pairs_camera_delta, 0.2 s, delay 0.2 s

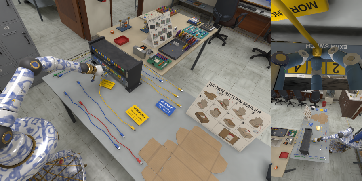R -247 -155 1223, 48 0 88, -41 -88 23, 6, tips 0 -14 146, 12 8 146, -5 3 145. Base. Camera 944, 8 -64 -77

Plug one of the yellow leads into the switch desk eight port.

position x=+8 y=-7 z=+6 rotation rx=+1.0 ry=+0.4 rz=-0.2 grip=-6 thumb thumb_x=+0 thumb_y=+12 thumb_z=-6 index index_x=-13 index_y=-12 index_z=-9 middle middle_x=+8 middle_y=-4 middle_z=-5
